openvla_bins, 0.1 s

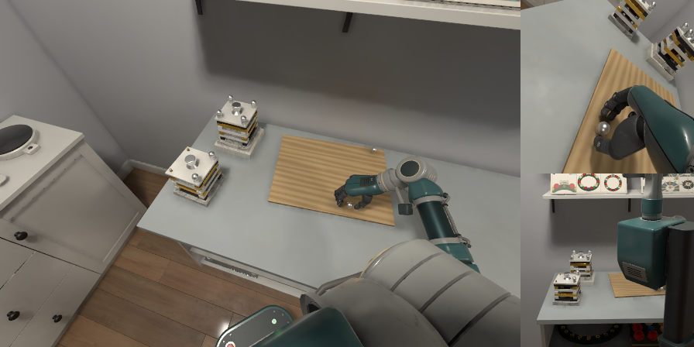R 295 102 717, 1 60 80, -95 -25 20, 35, tips 15 22 124, 24 72 125, 6 72 126, -10 40 66, -21 39 60. Base. Head -26 54. Camera 673, 0 -59 -81

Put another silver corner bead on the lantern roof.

128 128 128 128 128 128 93 128 128 128 128 128 128 128 128 128 128 128 128 128 128 128 128 128 128 128 128
